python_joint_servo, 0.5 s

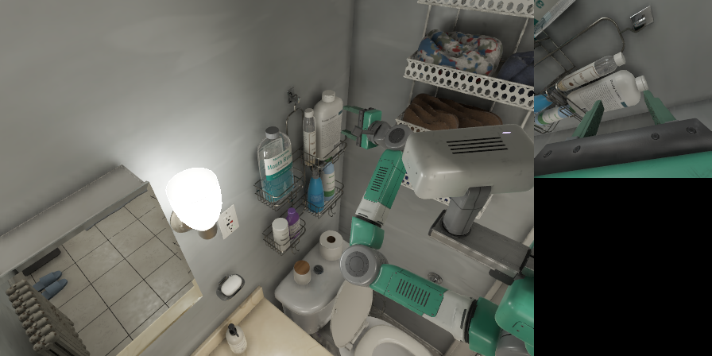R joints -6 73 55 99 -9 -79 52, 632 -325 1614, 95 -26 -20, 14 -24 96, 70. Torso joints 472. Camera 148 471 2235, 55 -48 -68, -72 -68 -10
arm.servo_j([-0.111, 1.279, 0.954, 1.724, -0.154, -1.381, 0.904])
arm.gripper.move(0.070)
torso.move(0.472)

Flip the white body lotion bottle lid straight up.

arm.servo_j([0.010, 1.321, 0.897, 1.530, 0.035, -1.210, 0.719])
